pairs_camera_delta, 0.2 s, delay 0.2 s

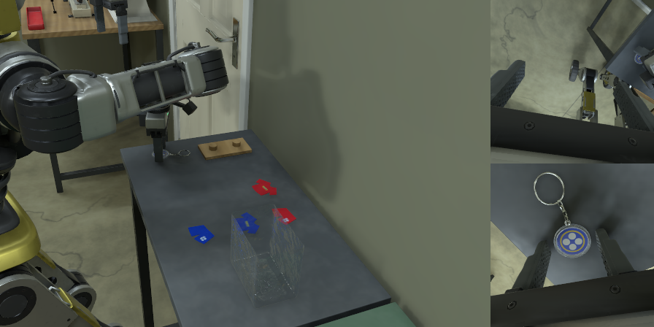R -220 -33 1280, -4 85 53, 5 53 -84, 57. L -349 -342 1296, -4 85 53, 65 42 -63, 110. Base. Camera 672, 4 -85 -53

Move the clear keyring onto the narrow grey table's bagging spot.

R: position x=+0 y=+0 z=+1 rotation rx=+0.0 ry=+0.0 rz=+0.0 grip=-20
